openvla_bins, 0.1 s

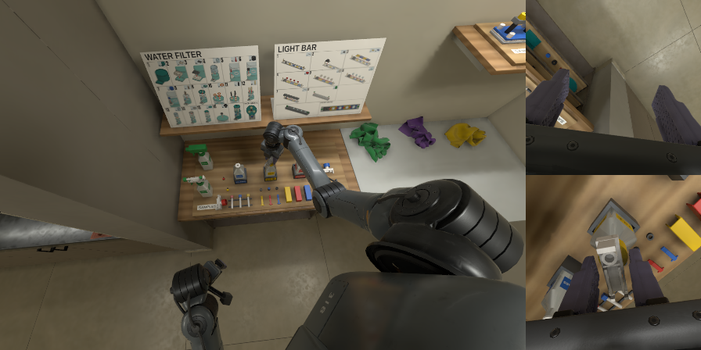R 42 -80 957, 0 43 90, 83 51 -24, 36. L -173 348 652, 0 43 90, -64 69 -33, 94. Base. Head -50 65. Camera 1886, 0 -43 -90

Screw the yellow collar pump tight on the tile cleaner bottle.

128 128 128 128 128 128 40 128 128 128 128 128 128 255 128 128 128 128 128
